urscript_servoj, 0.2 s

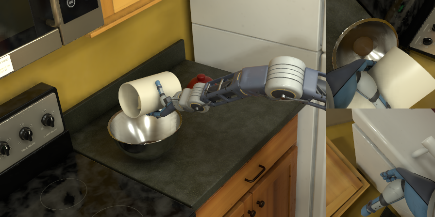R joints 13 -18 0 136 -3 -38 93, 631 -192 535, 88 45 13, 44 -89 9, 81, tips 13 -10 103, 18 89 104, 3 90 105, -11 90 102. L joints 46 58 41 79 -10 -8 144, 937 369 213, 98 -6 21, -21 -11 97, 81, tips -1 23 95, 19 -98 100, 3 -97 102, -12 -97 98. Torso joints 629. Camera -182 1481 1163, 59 -61 -53, -76 -64 -10
servoj([0.2214, -0.3101, 0.0055, 2.3787, -0.0538, -0.6634, 1.6271]) # right
rq_move(0) # right
set_thumb([0.013, -0.010, 0.103]) # right
set_index([0.018, 0.089, 0.104]) # right
set_middle([0.003, 0.090, 0.105]) # right
set_ring([-0.011, 0.090, 0.102]) # right
servoj([0.7981, 1.0129, 0.7135, 1.3754, -0.1726, -0.1448, 2.5065]) # left
rq_move(0) # left
set_thumb([-0.001, 0.023, 0.095]) # left
set_index([0.019, -0.098, 0.100]) # left
set_middle([0.003, -0.097, 0.102]) # left
set_ring([-0.012, -0.097, 0.098]) # left
set_torso([0.629])

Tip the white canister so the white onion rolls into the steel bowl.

servoj([0.7997, 1.0135, 0.7176, 1.3752, -0.1715, -0.1453, 2.5086]) # left
set_thumb([-0.002, 0.015, 0.100]) # left
set_index([0.018, -0.091, 0.104]) # left
set_middle([0.003, -0.084, 0.105]) # left
set_ring([-0.011, -0.083, 0.102]) # left
